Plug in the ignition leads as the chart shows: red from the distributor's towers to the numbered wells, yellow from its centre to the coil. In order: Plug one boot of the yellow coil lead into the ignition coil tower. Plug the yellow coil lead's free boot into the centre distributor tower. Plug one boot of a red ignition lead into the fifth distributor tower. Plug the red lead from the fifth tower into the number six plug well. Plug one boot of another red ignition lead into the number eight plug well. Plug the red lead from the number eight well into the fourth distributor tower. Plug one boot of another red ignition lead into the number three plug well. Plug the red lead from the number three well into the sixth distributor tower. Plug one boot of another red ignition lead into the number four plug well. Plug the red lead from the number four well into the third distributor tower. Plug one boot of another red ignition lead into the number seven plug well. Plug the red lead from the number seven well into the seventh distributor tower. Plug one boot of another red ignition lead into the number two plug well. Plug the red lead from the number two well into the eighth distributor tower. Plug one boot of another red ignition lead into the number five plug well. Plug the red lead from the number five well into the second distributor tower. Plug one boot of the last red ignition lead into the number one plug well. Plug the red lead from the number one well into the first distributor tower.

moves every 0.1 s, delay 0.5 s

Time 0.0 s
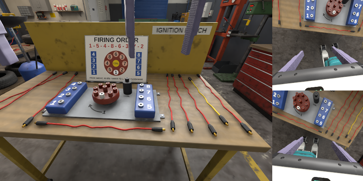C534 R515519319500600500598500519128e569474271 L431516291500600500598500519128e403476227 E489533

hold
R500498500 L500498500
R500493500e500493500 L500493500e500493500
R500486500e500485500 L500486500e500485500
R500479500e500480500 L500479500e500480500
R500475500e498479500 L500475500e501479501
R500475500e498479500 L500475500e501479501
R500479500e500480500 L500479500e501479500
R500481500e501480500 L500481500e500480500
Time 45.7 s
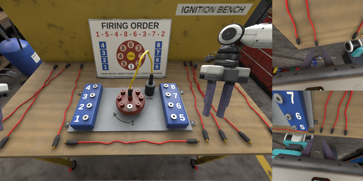C550 R573596294492577436599501488037e615518277 L367603287497576436600500496038e371526259 E500550

R500501500501500500500
hold
R500500500
R500504499
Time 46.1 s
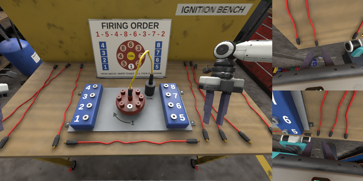C550 R575603293492575434599500488037e615522278 L368603287497576436600500496038e371526259 E500550

R500509497
R499516494
R499522492501500500500e505516498
R499525491502501500500e508519495
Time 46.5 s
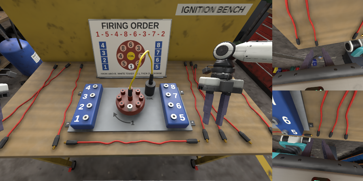C550 R575603293492575435599500488037e615522278 L368603287497576436600500496038e371526259 E500550

R499525492
R499519494
R499512496501500500500
R500505498
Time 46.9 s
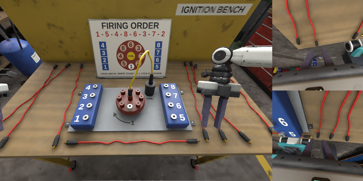C550 R574609291492575435599500488037e615523278 L368603287497576436600500496038e371526259 E500550

hold
hold
R500500500500500500462
hold
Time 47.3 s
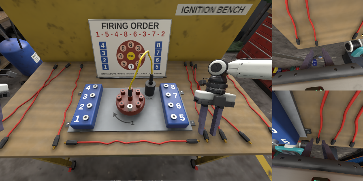C550 R574618288492576436599500488037e617530277 L368603287497576436600500496038e371526259 E500550

hold
hold
hold
hold
hold
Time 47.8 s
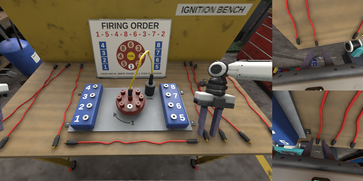C550 R574619287492577437599500488037e618530277 L368603287497576436600500496038e371526259 E500550

hold
R500496501
R499490501501499500500
R498485500504497501500
R496481500507495504500
R493480500512492507500
R490481501517489509500
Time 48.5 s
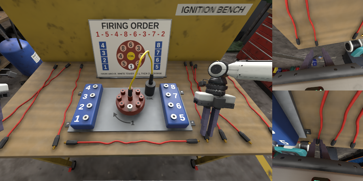C550 R574618288492577436599500488016e618530277 L368603287497576436600500496038e371526259 E500550

R488483501521486511500
R487484501524485513500
R485485501524484513500
R483483502523484513500
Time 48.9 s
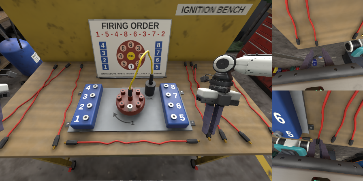C550 R572611288492583445600507496016e622526271 L368603287497576435600500496038e371526259 E500550

R478480504521483514500
R472477505519483515500
R465474507516482515500e503499490
R459472511515481515500e499493501
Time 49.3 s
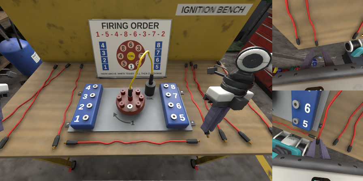C550 R566603288485596475595521523016e631525256 L368603287497576436600500496038e371526259 E500550

R456475520516483514500
R455480527518486513500
R454486536521489512500
R454491544523492511500
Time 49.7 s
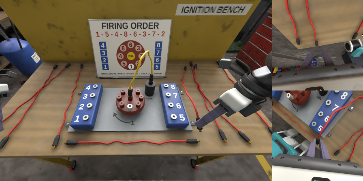C550 R556595290470595496582528550016e635527247 L368603287497576436600500496038e371526259 E500550

R454494548524494511500e487497527
R455495548523496511500
R454497544518497509500
R454500539513498506500
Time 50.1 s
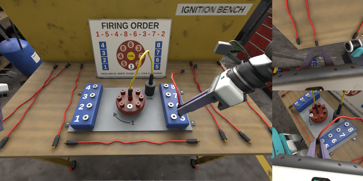C550 R537585300452587510561525575016e633524251 L368603287497576436600500496038e371526259 E500550

R457505533508499504500
R462510526
R471513519e471503527
R479513513e478504519
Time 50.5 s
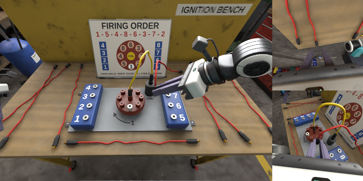C550 R517582320439572532551506586016e627523264 L368603287497576436600500496038e371526259 E500550

R487511508
R494508505
R498504503
hold
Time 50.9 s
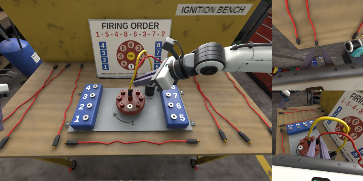C550 R498585333434566537549500587016e611524283 L368603287497576436600500496038e371526259 E500550

hold
hold
R500500500501500500500
hold
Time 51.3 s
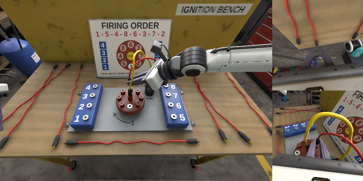C550 R494589336435566537550500587016e607526286 L368603287497576436600500496038e371526259 E500550

hold
hold
hold
hold
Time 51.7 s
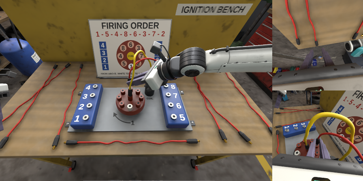C550 R494589336435566537550500587016e607526286 L368603287497576436600500496038e371526259 E500550

hold
hold
hold
hold
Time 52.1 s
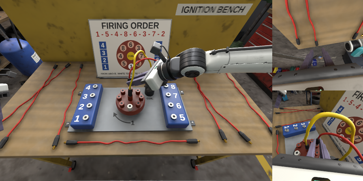C550 R494589336435566538550500587016e607526286 L368603287497576436600500496038e371526259 E500550

hold
R501501500
R501502500
R501504499501500501500
R501504500
R501504500
R500505500
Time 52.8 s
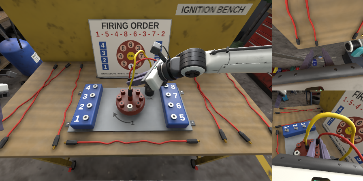C550 R494589336435566538550500587016e607526286 L368603287497576436600500496038e371526259 E500550

R500506500
R500506500
R501506500
R501508500
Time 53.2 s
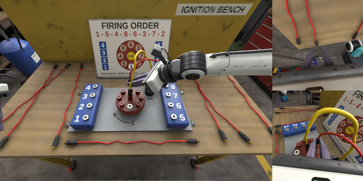C550 R495590336434565538550499587016e608528286 L368603287497576436600500496038e371526259 E500550

R501509500499500499500
R501510500
R501511500
R502513500
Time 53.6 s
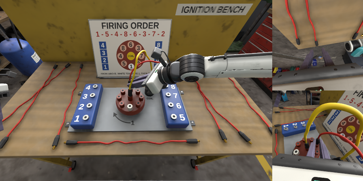C550 R495592336434564539550499587016e608530286 L368603287497576436600500496038e371526259 E500550

R502515500
R502516500
R502516499
R503518499
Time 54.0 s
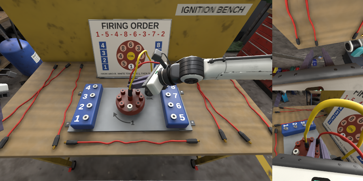C550 R495593336433564539549499587016e608531286 L367603287497576436600500496038e371526260 E500550

R503521499
R500501501499500499500
hold
hold
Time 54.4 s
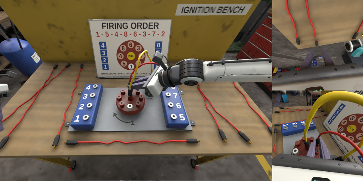C550 R495595336432562539549499587016e609533286 L367603287497577436600500496038e371526260 E500550

R500501501
hold
hold
R500500500500500500500
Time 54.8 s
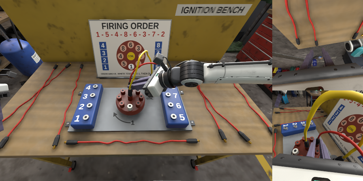C550 R495594336431561539549499587016e609533285 L368603287497576436600500496038e371526260 E500550

hold
hold
hold
R500500501500500500511
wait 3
